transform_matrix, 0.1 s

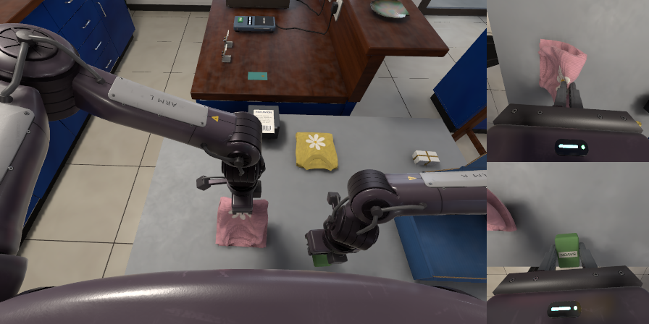R 252 -205 82, 0 1 -100, 4 -100 0, 42. L 366 1 121, 1 -1 -100, 100 0 1, 6. Base. Head 0 57. Camera 125 -2 714, 54 0 -84, 0 -100 0
right matrix: 0.999 0.044 0.004 0.252 0.044 -0.999 0.005 -0.205 0.004 -0.005 -1.000 0.082; gripper: 0.042
left matrix: 0.000 1.000 0.008 0.366 1.000 0.000 -0.005 0.001 -0.005 0.008 -1.000 0.121; gripper: 0.006
base: 0.000 0.000 0.000
head: -0.001 1.000

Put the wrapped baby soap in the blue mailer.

right matrix: 0.999 0.045 0.004 0.259 0.045 -0.999 0.003 -0.209 0.005 -0.003 -1.000 0.095; gripper: 0.038
left matrix: 0.000 1.000 0.006 0.353 1.000 0.000 -0.003 0.001 -0.003 0.006 -1.000 0.143; gripper: 0.005
